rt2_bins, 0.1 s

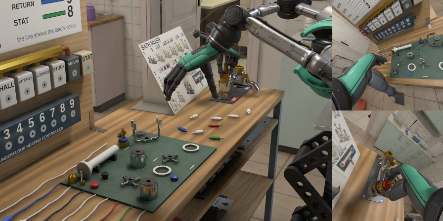R 508 -215 115, 0 -1 -100, -18 -98 1, 28, tips 15 24 125, 24 67 125, 6 68 125, -10 43 56, -22 42 51. L 313 494 273, 1 0 -100, -88 -47 -1, 96, tips 15 12 123, 21 -106 124, 4 -106 125, -13 -107 122, -28 -104 102. Base. Camera -158 1464 648, 46 -81 -36, -87 -49 0

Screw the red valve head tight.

0 128 128 128 128 128 135 176 128 126 128 128 129 128 128 129 128 128 128 128 128 128 128 128 128 128 128 128 128 0 128 128 128 128 128 128 128 128 128 128 128 128 128 128 128 128 128 128
